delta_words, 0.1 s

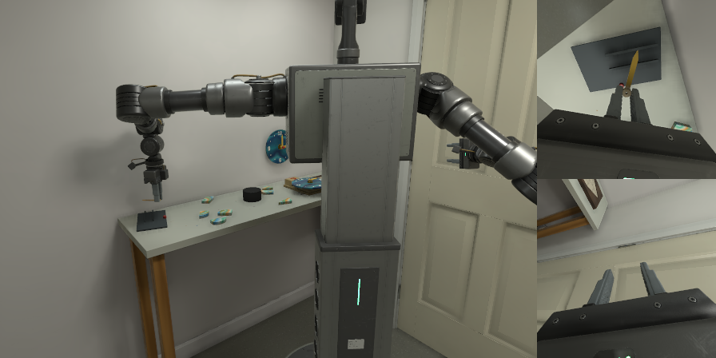R 707 270 1315, -17 17 97, -4 -99 17, 48. L -441 415 1273, 0 100 0, 9 0 100, 15. Base. Camera 504, -1 26 96, 100 2 0

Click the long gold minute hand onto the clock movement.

R away 1 L right 47 up 18 away 24 cw 4 close 14 B500500500
